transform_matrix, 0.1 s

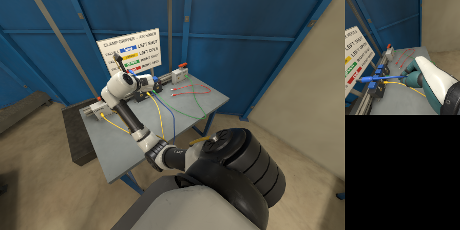R 528 -369 309, 68 -28 -67, -38 -92 0, 0, tips 8 45 124, 17 47 124, 6 45 63, -10 43 56, -22 42 51. Base. Head -48 49. Camera 45 -61 688, 44 -49 -76, -74 -67 0
matrix: 0.622 -0.382 0.683 0.528 -0.257 -0.924 -0.283 -0.369 0.739 0.001 -0.673 0.309; gripper: 0.000; thumb: 0.008 0.045 0.124; index: 0.017 0.047 0.124; middle: 0.006 0.045 0.063; ring: -0.010 0.043 0.056; little: -0.022 0.042 0.051
base: 0.000 0.000 0.000
head: -0.840 0.856

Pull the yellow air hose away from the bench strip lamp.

matrix: 0.605 -0.414 0.680 0.558 -0.278 -0.910 -0.307 -0.354 0.746 -0.004 -0.666 0.326; thumb: 0.016 0.060 0.119; index: 0.020 0.034 0.118; ring: -0.011 0.043 0.056
